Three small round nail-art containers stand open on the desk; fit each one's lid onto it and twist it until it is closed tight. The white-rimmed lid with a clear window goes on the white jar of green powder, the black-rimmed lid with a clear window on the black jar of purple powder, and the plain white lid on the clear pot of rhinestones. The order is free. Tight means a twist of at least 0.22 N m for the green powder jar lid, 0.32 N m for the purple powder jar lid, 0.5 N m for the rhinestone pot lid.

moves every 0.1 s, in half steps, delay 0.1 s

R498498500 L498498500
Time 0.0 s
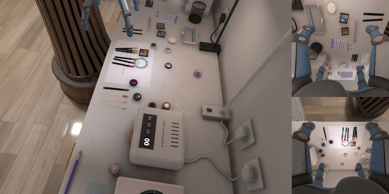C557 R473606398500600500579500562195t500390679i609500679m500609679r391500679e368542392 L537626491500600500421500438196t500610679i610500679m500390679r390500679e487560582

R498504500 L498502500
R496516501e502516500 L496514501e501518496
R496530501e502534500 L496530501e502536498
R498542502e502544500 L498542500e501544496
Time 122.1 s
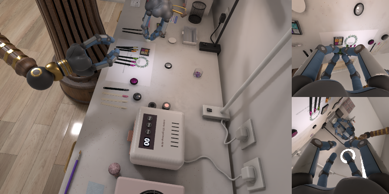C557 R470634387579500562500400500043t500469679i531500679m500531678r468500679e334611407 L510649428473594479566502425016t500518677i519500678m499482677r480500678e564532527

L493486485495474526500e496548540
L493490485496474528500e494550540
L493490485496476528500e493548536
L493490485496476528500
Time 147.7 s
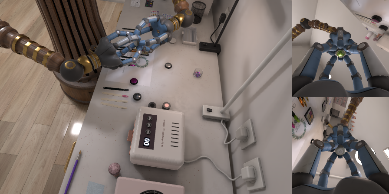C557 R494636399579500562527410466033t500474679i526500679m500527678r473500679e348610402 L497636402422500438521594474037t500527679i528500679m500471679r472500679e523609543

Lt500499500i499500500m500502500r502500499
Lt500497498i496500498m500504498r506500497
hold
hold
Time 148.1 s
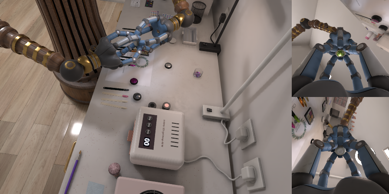C557 R493636399579500562527410466033t500474679i526500679m500527678r473500678e348610402 L497636402422500438521594474032t500525679i525500679m500474679r473500679e523609543

hold
L498498502t500498499i498500499m500502499r504500498
Lt500499500i499500500m500501500r501500500
Lt500501500i501500500m500499500r499500500
Lt500501500i502500500m500499500r499500500
Lt500502500i502500500m500498500r498500500
Li502500500
hold
Ri491499496m501494497r507499497
Lt500501500i501500500
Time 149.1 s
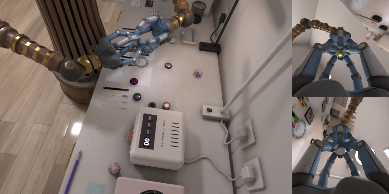C557 R494636399579500562527410466033t500474679i526500679m500527678r473500678e348610402 L497636402422500438521594474036t500528679i527500678m500472679r471500680e523609543

Rt500504498i492499497m501495498r506500498 L498498500r500500499
Rm500495498 Li501500500
L496498499
Rt500505498i492499496r507499497 Li501500501
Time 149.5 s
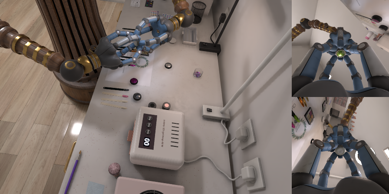C557 R494636399579500562527410466034t500474679i526499680m500527678r473500679e348610402 L497636402422500438521594474037t500528679i528500678m500472679r471500679e523609543

hold
hold
Rr508499497 Lt500495500i495500500m500505500r504500500
Rm500494498 Li494500500
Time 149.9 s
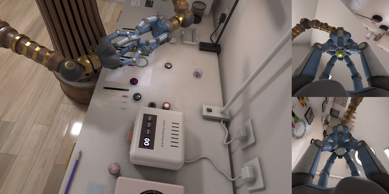C557 R494636399579500562527410466034t500474679i526499679m500527678r473500679e348610402 L497636402422500438521594474037t500528679i529500679m500472679r471500679e523609542

Ri491499496 Lt500495500m500505500r505500500
Lt500498498i497500498m500503498r503500498
Lt500495497i493500496m500508496r507500496
Lr507500496
L498498500
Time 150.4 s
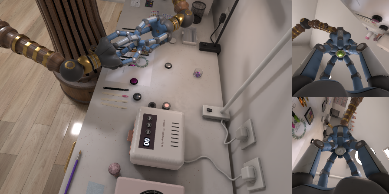C557 R494636399579500562527410466033t500474679i526499679m500527678r473499679e348610402 L497636402422500438521594474032t500526679i525500679m500474679r473500678e523609542

Li494500497
Lm499507496
Lt500496498i497500498m499505497r504500498
hold
Rt500503499i496500498m500497499r504500498
